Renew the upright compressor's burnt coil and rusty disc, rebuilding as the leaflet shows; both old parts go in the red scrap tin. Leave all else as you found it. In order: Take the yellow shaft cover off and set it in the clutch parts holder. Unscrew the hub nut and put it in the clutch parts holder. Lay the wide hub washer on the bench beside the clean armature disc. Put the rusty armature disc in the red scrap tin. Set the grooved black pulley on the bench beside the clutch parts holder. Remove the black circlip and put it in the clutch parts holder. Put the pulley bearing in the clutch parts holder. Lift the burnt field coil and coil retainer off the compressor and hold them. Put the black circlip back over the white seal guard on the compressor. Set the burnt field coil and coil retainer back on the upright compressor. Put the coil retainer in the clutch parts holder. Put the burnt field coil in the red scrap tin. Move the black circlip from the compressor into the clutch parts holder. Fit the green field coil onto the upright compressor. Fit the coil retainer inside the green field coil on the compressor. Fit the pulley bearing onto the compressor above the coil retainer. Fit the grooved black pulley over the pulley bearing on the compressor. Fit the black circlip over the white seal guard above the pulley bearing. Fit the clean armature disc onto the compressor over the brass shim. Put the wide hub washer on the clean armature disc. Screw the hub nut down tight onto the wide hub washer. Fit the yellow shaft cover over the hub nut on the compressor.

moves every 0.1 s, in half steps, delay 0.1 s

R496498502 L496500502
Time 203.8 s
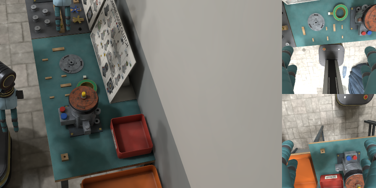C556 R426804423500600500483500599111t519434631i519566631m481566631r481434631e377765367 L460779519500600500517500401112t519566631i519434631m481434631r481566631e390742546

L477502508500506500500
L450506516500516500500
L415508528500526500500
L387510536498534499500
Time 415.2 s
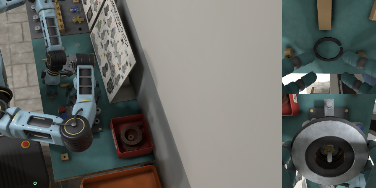C556 R486838468500600500404500472111t518437631i519567630m481567630r481436631e485776392 L443884503480598494528500404037t518526611i519474611m481473611r481526611e425795568

R497520498i502443501m502438499r502550501
R498520499i502443501m502438499r502550501
R497518500i502443501m502438499r502550501
R496510499i502443501m502438499r502550501
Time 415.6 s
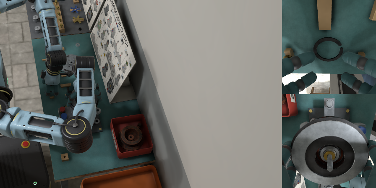C556 R486842468500600500404500472111t518437631i519567630m481567630r481436631e486778392 L443884503480598494528500404037t518526611i519474611m481473611r481526611e425795568

Ri502443501m502438499r502550501
Ri502443501m502438499r502550501
Ri502443501m502438499r502550501
Ri502443501m502438499r502550501
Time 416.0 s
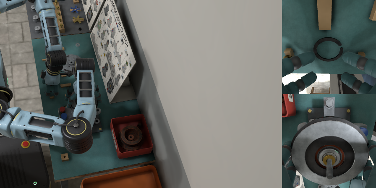C556 R486844467500600500404500472111t518437631i519567630m481567630r481436631e486779392 L443884503480598494528500404037t518526611i519474611m481473611r481526611e425795568

R497498500t499530504i501456505m501453504r501538504 Li500501500r500499500
Rt500510502i500486504m500484504r500513503 L499500502t500498499i500504499m500504499r500496499
R497498500t500499500i500501500m500501500r500499500 L498502503t500499500i500501500m500501500r500499500
Rt500497500i500503499m500503499r500497499 L498508503t500498499i500503499m500504499r500497499
R498494499500502500500t500496500i500504499m500505499r500496499 L499512502t500501500i500498500m500499500r500502500
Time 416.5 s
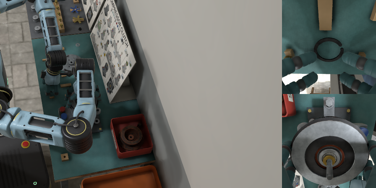C556 R486845468500600500404500472111t518434630i519569629m481569629r481434630e486779392 L443884504480598494528500404034t518525610i519476610m481475611r481524611e425795568

R499478487500510500500t500488494i500510494m500510494r500488494 L499510502
R503460471500522500500t500488493m500508495r500489494 Li500498500m500498500r500502500
R509452445498544499500t500493496i500505497m500504497r500493496
R513456421498562499500t500499499i500500499
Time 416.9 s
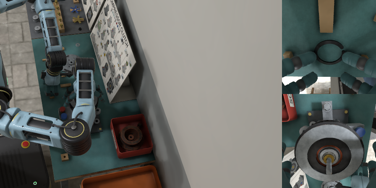C556 R486840465500600501402500480111t518423625i519577624m481577625r481424626e485778389 L443885504480598494528500404035t518526610i519475610m481474611r481526610e425796568

R519464403500576500500i500498501
R520468394500582500500r500501500 L498502499i500498501
R521470390499586502500t500501500 Lt500501501
R519472389499588502500
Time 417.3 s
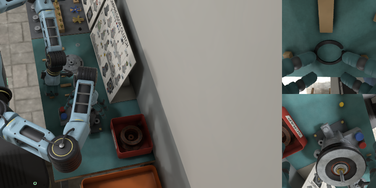C556 R491833446501600501405500531111t518424625i519576625m481577625r481424625e476778370 L443886504480598494528500404035t518525610i519475610m481474611r481526610e425796568

R519472389499588502500
R519472389497588500500
R519470389497588500500m500499500
R519472396496584502500
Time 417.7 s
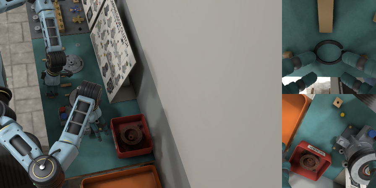C556 R495828426501600501434499575111t518424625i519576625m481577625r481424625e464782356 L443885504480598494528500404035t518525610i519474610m481474611r481526610e425796568

R511480428497560500500 Lt500502502
hold
R500496490 Li500498502
hold
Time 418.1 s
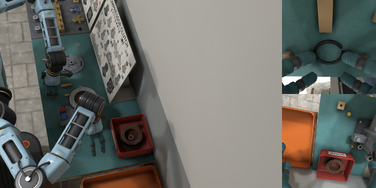C556 R496826417500600501456499590111t518424625i519576625m481576625r481424625e458784352 L443885503480598494528500404035t518525610i519474610m481474611r481526610e425796568

R498500499499500502500 Lt500503501
Li500498501
hold
hold
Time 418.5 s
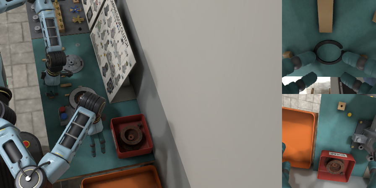C556 R496826417500600500456500590111t518424625i519576625m481576625r481424625e458784352 L443885504480598494528500404036t518526610i519474610m481474611r481526610e425796568

Lt501503501
R498498503
R499498504
hold
Li500498501
L497504500500500500500
